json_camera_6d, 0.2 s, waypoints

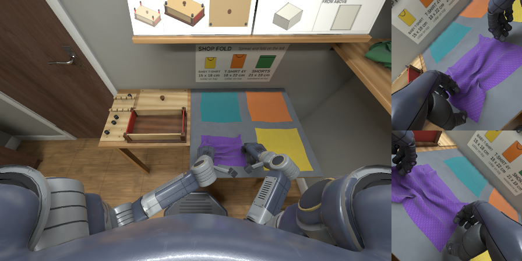R 251 132 700, 0 50 86, -22 -84 49, 39, tips 16 22 124, 21 75 125, 4 78 125, -12 77 122, -28 80 109. L 61 146 693, 0 50 87, -18 85 -49, 40, tips 15 -22 124, 21 -75 125, 4 -77 125, -13 -77 122, -27 -79 109. Base. Head 0 60. Camera 724, 0 -50 -87
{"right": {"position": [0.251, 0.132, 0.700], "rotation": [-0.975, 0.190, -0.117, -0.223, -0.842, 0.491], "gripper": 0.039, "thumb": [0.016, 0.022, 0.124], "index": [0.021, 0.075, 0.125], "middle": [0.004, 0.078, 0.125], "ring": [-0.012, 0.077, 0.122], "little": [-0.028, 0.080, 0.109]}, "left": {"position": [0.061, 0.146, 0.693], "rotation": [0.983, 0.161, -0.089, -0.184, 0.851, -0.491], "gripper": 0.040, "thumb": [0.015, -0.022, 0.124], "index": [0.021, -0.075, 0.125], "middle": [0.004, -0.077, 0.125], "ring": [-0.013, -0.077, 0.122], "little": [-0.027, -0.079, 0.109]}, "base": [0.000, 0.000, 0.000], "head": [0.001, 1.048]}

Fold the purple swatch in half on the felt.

{"right": {"position": [0.246, 0.136, 0.716], "rotation": [-0.972, 0.202, -0.123, -0.237, -0.840, 0.489], "gripper": 0.045, "thumb": [0.015, 0.017, 0.124], "index": [0.021, 0.077, 0.125], "middle": [0.004, 0.077, 0.125], "ring": [-0.013, 0.077, 0.122], "little": [-0.028, 0.080, 0.109]}, "left": {"position": [0.063, 0.151, 0.707], "rotation": [0.987, 0.139, -0.076, -0.158, 0.855, -0.495], "gripper": 0.044, "thumb": [0.015, -0.017, 0.125], "index": [0.021, -0.077, 0.126], "middle": [0.004, -0.077, 0.126], "ring": [-0.013, -0.077, 0.121], "little": [-0.027, -0.079, 0.109]}, "base": [0.000, 0.000, 0.000], "head": [0.001, 1.048]}
